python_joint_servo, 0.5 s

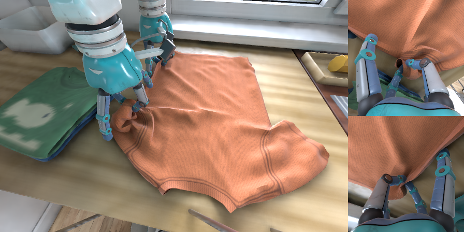R joints 75 -2 -69 42 66 -81 -10, 504 43 11, 3 -4 -100, 37 93 -2, 0, tips 0 -8 121, 80 0 120, 0 6 118, -80 0 120. L joints 79 35 -95 118 -108 71 -12, 315 92 28, -1 0 -100, -41 -91 1, 0, tips 0 8 120, 75 0 122, 0 -4 118, -75 0 122. Torso joints 401. Base. Head 0 56. Camera 148 0 240, 56 0 -83, 0 -100 0
right.servo_j([1.312, -0.040, -1.202, 0.736, 1.149, -1.421, -0.178])
right.gripper.move(0.000)
right.move_thumb(0.000, -0.008, 0.121)
right.move_index(0.080, 0.000, 0.120)
right.move_middle(0.000, 0.006, 0.118)
right.move_ring(-0.080, 0.000, 0.120)
left.servo_j([1.384, 0.614, -1.661, 2.060, -1.885, 1.235, -0.210])
left.gripper.move(0.000)
left.move_thumb(0.000, 0.008, 0.120)
left.move_index(0.075, 0.000, 0.122)
left.move_middle(0.000, -0.004, 0.118)
left.move_ring(-0.075, 0.000, 0.122)
torso.move(0.401)
base.move(0.000, 0.000, 0.000)
head.move(0.002, 0.979)

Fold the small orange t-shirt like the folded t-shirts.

right.servo_j([1.311, -0.028, -1.202, 0.756, 1.147, -1.428, -0.171])
right.move_thumb(0.000, 0.004, 0.113)
right.move_index(0.079, 0.000, 0.121)
right.move_middle(0.000, -0.010, 0.108)
right.move_ring(-0.083, 0.000, 0.118)
left.servo_j([1.397, 0.628, -1.651, 2.079, -1.869, 1.243, -0.207])
left.gripper.move(0.001)
left.move_thumb(0.000, -0.004, 0.113)
left.move_middle(0.000, 0.011, 0.108)
left.move_ring(-0.076, 0.000, 0.122)
